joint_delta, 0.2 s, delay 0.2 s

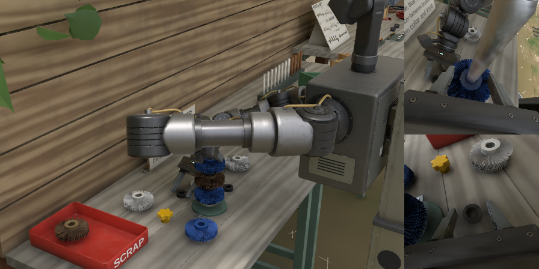R joints 61 9 -80 59 -42 9 -137, 595 74 17, 6 76 -64, 100 -8 0, 60. L joints 93 44 -111 121 -23 -1 -99, 476 79 191, 13 -75 -64, -98 -17 0, 66. Torso joints 700. Camera -325 1299 914, 51 -76 -41, -83 -56 0

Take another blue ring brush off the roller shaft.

L499500500499500500499460
